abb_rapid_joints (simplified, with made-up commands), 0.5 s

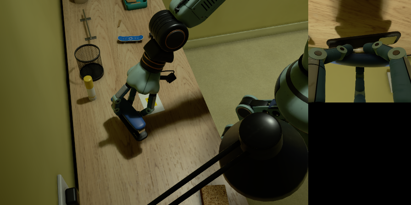R joints -52 26 95 -4 23 -68, 356 517 97, 21 44 -87, -54 80 27, 32, tips 0 -22 144, 18 5 143, -26 16 146. Torso joints 167. Camera 41 890 769, 32 -51 -80, -85 -53 0
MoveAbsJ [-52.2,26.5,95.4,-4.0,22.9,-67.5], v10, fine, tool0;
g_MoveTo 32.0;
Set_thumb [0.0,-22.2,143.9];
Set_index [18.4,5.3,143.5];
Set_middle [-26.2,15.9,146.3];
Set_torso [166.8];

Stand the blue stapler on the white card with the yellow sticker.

MoveAbsJ [-46.1,17.5,112.4,-14.4,14.2,-52.0], v300, fine, tool0;
g_MoveTo 17.1;
Set_thumb [0.0,-14.7,140.9];
Set_index [5.8,7.0,139.3];
Set_middle [-6.5,3.9,138.3];
